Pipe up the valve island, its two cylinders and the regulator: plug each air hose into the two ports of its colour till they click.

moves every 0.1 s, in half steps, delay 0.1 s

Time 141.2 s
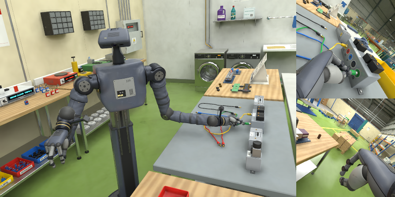C519 R398634455500594465487465407019t511523624i520537619m504578626r490541560l478540554e368654540 L645681609589531466464500407000t514455623i522457623m506446626r490460560l479461555e520663631

L519496491l500499498
L529496484
L539494477t512448456r499499498l500499499
L549494471t511451461i491521486m497531479
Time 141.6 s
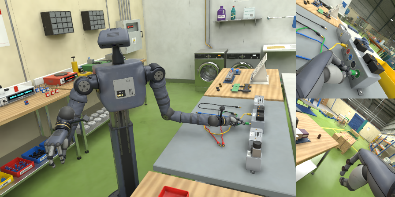C519 R398633455500594465487465407019t511523624i520537619m504578625r490541560l478540554e368654540 L646681609589532467466500406000t513455623i522457623m506446626r490459558l479460552e522663630

R509500497 L554494466t510454466i493519488m497529481r500499499l500499499
L540496476499504496500t509458472i493516490m498527484r500499500l500499500
R514500495 L523496489t508462477i494514492m499525486
L510498496t507467481i495513493m499523487r500500501l501500501
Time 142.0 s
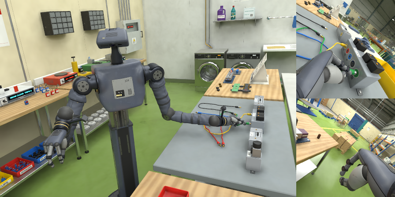C519 R397634455500593464487465407019t511523624i520537619m504578625r490541560l478540554e368654540 L647681608589532468466500406000t513454623i522457623m505446626r490458557l478459551e523663628

L501498501t506471485i496510494m499521489r500500502l501501502
R504500499 L501498501t505476488i496509495m499518491r500501502e500498511
R504500499 L506500500t504481492i497507497m500515493r500501502l500501502
Lt503486495i498505498m499513494r500501502
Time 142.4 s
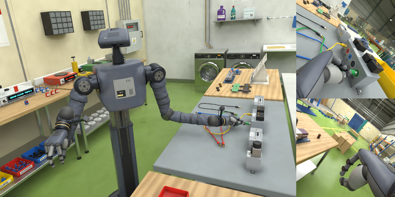C519 R397634455500594465486465407019t511523624i520537619m504578625r490541560l478540554e367654540 L646681608589531467465500406000t514454623i523455624m506446627r490458559l479459553e521663630

R504500499 L507496499t501491497i498503499m498511496l500501502
L508496500t501490496m498512495r500500502
Lt502489495i499504498
Lt502487495i498505498m499512494
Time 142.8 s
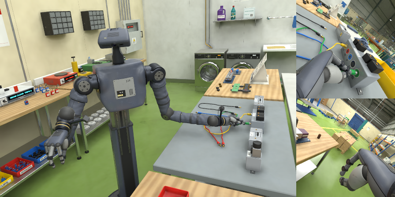C519 R398634455500594465487465407019t511523624i520537619m504578626r490541560l478540554e368654540 L646681608589531466465500406000t514455624i523455624m506446627r490459561l478460555e521663631

Lt502486495
R501498501 L507498496t502484494i498505498m498513494
Lt503484493i498506497
L507500499
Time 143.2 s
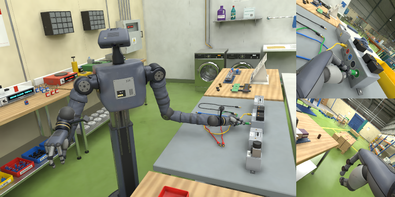C519 R398634455500594465487465407019t511523624i520537619m504578626r490541560l478540554e368654540 L646681609589531466465500406000t513455624i523455624m506446627r490459561l478460555e521663631

Lt503490496i499503499m501510495
Lt503494499i499500500m502507497l501500501
Lr500500501
L512500495
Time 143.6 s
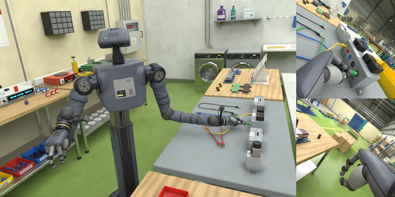C519 R398634455500594465487465407019t511523624i520537619m504578626r490541560l478540554e368654540 L646681609589531467465500406000t514455624i523455624m505447627r490459562l478460556e521663631

L527498485t502495498i499502499l500500501
L540498479
L555498471r500501501
L556498472
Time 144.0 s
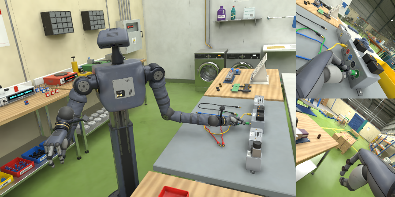C519 R397633455500593465487465407019t511523624i520537619m504578625r490541560l478540554e368654540 L646681608589531467466500406000t514455624i523455624m506446627r490459563l479460557e523663629

R513500496 L553498472
L540494482
L510488502t505491497m500504498
L494486514t505490497i501497502m500506497
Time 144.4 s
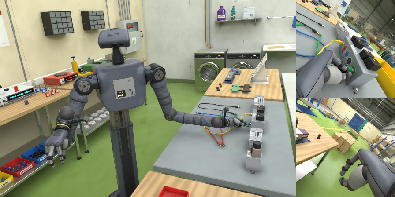C519 R398634455500594465487465407019t511523624i520537619m504578625r490541560l478540554e368654540 L650683605589532467466500406000t511457624i521460621m506450626r490460563l478460557e525663626

R501498501 L482488522t505489497r500500499e481498523
L481490521t505488496i501500500m500508496e482498522
R501500501 L490494515t505488496i500501500m499508496e490500512
Lt505487495l500500499e497502506
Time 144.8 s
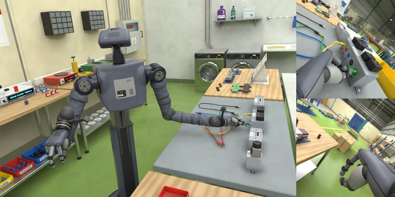C519 R398633455499594465487465407019t511523624i520537619m504578626r490541560l478540554e368654540 L647682607589531466464500407000t511456624i522458623m507449626r490459563l478460557e522663630

hold
Lt504493498i500499501m500506497
R497498503 L499496501l501500500
hold
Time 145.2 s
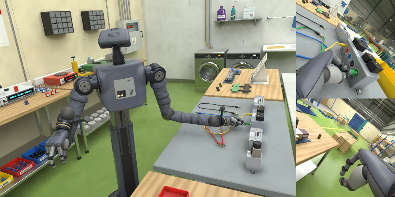C519 R398634454499594465487465407019t511523624i520537619m504578625r490541560l478540554e368654540 L647681608589531466464500407000t512456624i522457623m506448627r490460562l478460556e522663630

Lm499507496r500500501
L500496503503498503500i500498501m499506496l500500501
L501494501508500514500t504501500i502491503m500499498r500500501
L501492501515500530500t503513500i503480503m500488498r500500502l500500502
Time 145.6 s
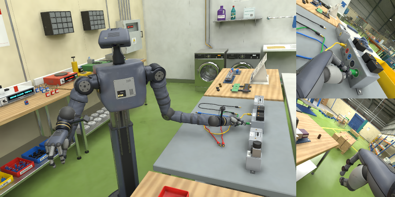C519 R398634455499594465487465407019t511523624i520537619m504578625r490541560l478540554e368654540 L647681608589532467465500406000t512456624i522457623m507448627r490460563l479460557e522663630

L501486501520500545500t503520500i502478502m500483498r500500502e542482521
L500482503524502546500i503476503m500483499r500500502l500500502e547480521
L493476507522506529500i503474502m500487499e529484525
L483470511524512514500i500483501m500495500
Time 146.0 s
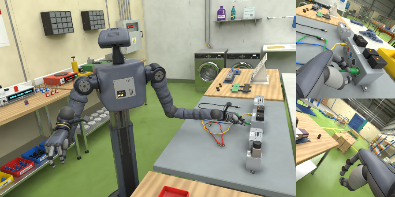C519 R398634455500594465487465407019t511523624i520537619m504578626r490541560l478540554e368654540 L646680608576559473464503407021t514472624i523442624m507432625r490460565l479461559e529660634

L465460516535522511500i499495500m500500501
L453456522545530513500i499502501m500503501
L450462525549532517500i500503500e494460588
L452474525549534523500i500502500e501450586
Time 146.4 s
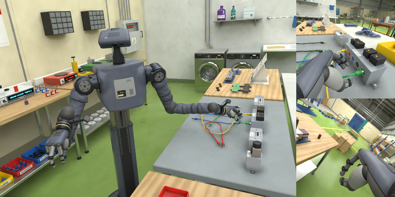C519 R398634455499594465487465407019t511523624i520537619m504578625r490541560l478540554e368654540 L639673612566573479449521416034t515476624i524427626m507428625r490460566l478461560e528656646

L455482523546536526500e504444581
L455486523542536527500e504440578
L454490524539538527500e500434576
L451494527537542525500e493428575
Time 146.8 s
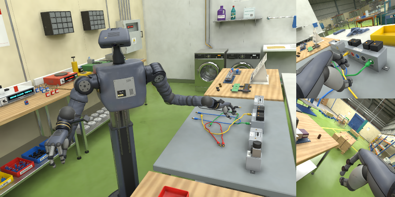C519 R398633455499594465487465407019t511523624i520537619m504578626r490541560l478540554e368654540 L628669618547588492425535443032t515476624i524429626m507430625r490460566l478461560e528645664

L451498529535548522500e478428570
L451502532531552518500e451448556
L451506535527554511500e423466544
L448512538521558505500e411468537
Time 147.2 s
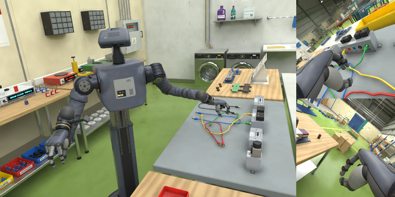C519 R398633455499594465487465407019t511523624i520537619m504578626r490541560l478540554e368654540 L617669624531595503407531482032t515476624i524429626m507430625r490460566l478461560e523631678

L444516536520560501500e405462534
L441522533518558499500e417452531
L441528525517554501500e438450525
L444532519518550505500e449472512
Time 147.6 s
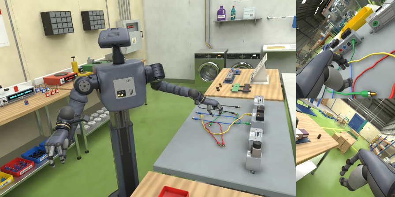C519 R398633455500594465487465407019t511523624i520537619m504578626r490541560l478540554e368654540 L604672632531595505408528528032t515476624i524429626m507430625r490460566l478461560e504622686

L460534513517540506500e469492502
L479532506511528506500e492498500
L490522501507516504500e503498500
Le503500500
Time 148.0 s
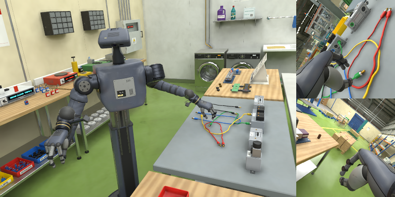C519 R398633455500594465487465407019t511523624i520537619m504578626r490541560l478540554e368654540 L595679635529595506420521557032t515476624i524429626m507430625r490460566l478461560e497619687

hold
hold
L507512499497500511500t500498501i500504500m500504500e525498504
L514526498493500525500t500497501i500505500e552494506
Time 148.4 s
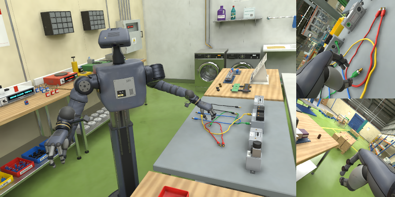C519 R398633455499594465487465407019t511523624i520537619m504578625r490541560l478540554e368654540 L595680635529596507421519559032t515476624i524429626m507430625r490460566l478461560e497619687

L517532498492500532500t500496500e561496504
L514532498492500532500t501492498i499505499m500504499l501500499e554506496
L507528499493498525500t500498500i500501500m500501500l501500500e536516491
L503522500497498517500e520518489
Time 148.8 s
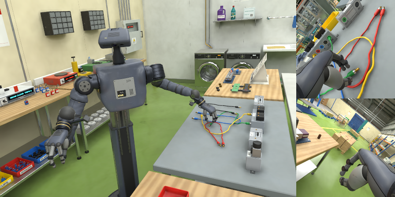C519 R398633455499594465487465407019t511523624i520537619m504578625r490541560l478540554e368654540 L597687634508600502419505558022t515472624i524435625m507434625r490460566l479461559e509619688

L500516500498500507500e506520489
L500512500t500501500i500499500e496520490
L500508500500500500500e496514493
Le499506496
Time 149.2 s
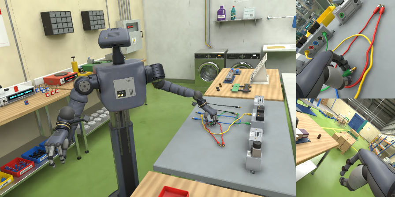C519 R398634455500594465487465407019t511523624i520537619m504578625r490541560l478540554e368654540 L597691634500600500418500558022t515472625i524435626m507435625r490460566l479461559e510623686

hold
hold
Lt500496500i500505500m500504500
Lt500495500m500505500
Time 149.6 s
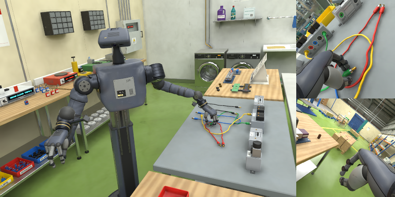C519 R398634455500594465487465407019t511523624i520537619m504578625r490541560l478540554e368654540 L597691634500600500418500558023t515472624i524434626m507435625r490460566l479461559e510623685

Li500506500m500505500
Lt500494500i500506500m500505500
Lt500495500i500506500m500505500
Lt500499500i500501500m500506500
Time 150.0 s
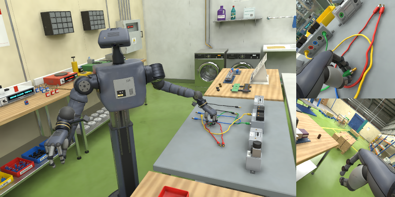C519 R398634455500594465487465407019t511523624i520537619m504578626r490541560l478540554e368654540 L597691634500600500418500558014t515469625i524441626m507441626r490460566l479461559e510623685

Lt501488497i499505498m499504498r500500499l500500499
Lt502477492i498510496m499508495r500500497l500500497
Lt504468487i497514494m499512493
Lt504470487r500500497
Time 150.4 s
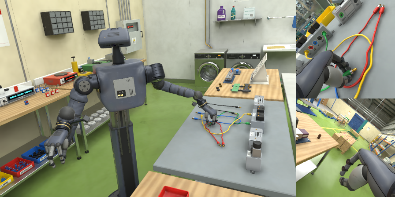C519 R398634455500594465487465407019t511523624i520537619m504578625r490541560l478540554e368654540 L597691634500600500418500558011t515468625i524442626m506442625r490460564l479461558e510623685

L501500501t504470487i497515494m499513493r500500497l501500498
L504480502l501499498e493506498
L506452500m499514493r500500497l501499498e489514494
L510422490499494499500t503471488r500500497l500500498e486530483
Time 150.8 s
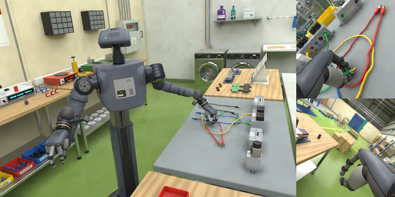C519 R398633455499594465487465407019t511523624i520537619m504578625r490541560l478540554e368654540 L598688634500600500418500558010t515467624i523442626m506442625r490460561l479460555e510624685

L516406479499486496500e498536477
L529410467497470491500r500499497l500500498e515538475
L543424455498454486500e532544467
L554442450496448481500e544558451
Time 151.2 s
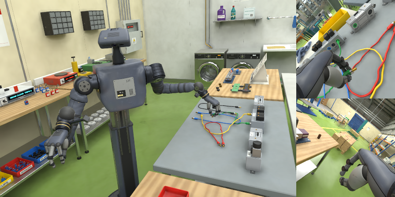C519 R398634455500594465487465407019t511523624i520537619m504578625r490541560l478540554e368654540 L603669629505600499410505544010t515467624i523442626m507442625r491459558l479460553e509631681

L560458447495448480500r499499499l500499499
L557472441494448479500
L550478437492448477500
L532486435488448478500r500498499l500499499
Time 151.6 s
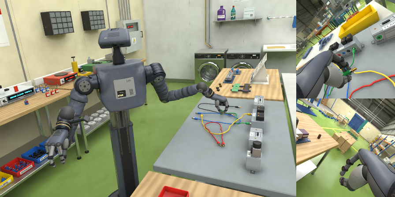C519 R398633455499594465487465407019t511523624i520537619m504578626r490541560l478540554e368654540 L616661617520598499402520505010t515467624i523442626m507442625r490458556l478459551e520644667

L516492433484448482500
L499498435481448488500
L489502439478448494500
L485508443476450498500e506532398
